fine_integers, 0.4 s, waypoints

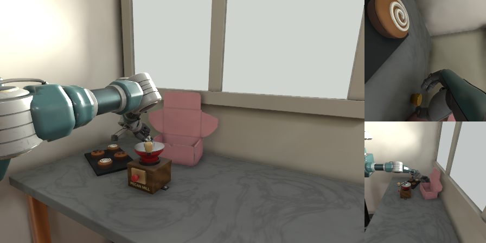R 750 52 42, 52 -41 -75, 62 79 0, 40, tips 15 19 125, 24 74 126, 6 74 126, -9 40 66, -21 39 60. Base. Camera -106 -576 398, 87 44 -23, 46 -89 1
75047,5242,4173,8016,23106,-2973,3979,1501,1929,12483,2420,7389,12561,585,7426,12553,-948,3979,6584,-2145,3923,5955,0,0,0

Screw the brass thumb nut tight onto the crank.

76254,4152,2300,8093,23076,-2988,2433,1494,2746,12485,2320,6461,12564,583,6671,12553,-950,3981,6596,-2136,3938,5923,19,-11,0
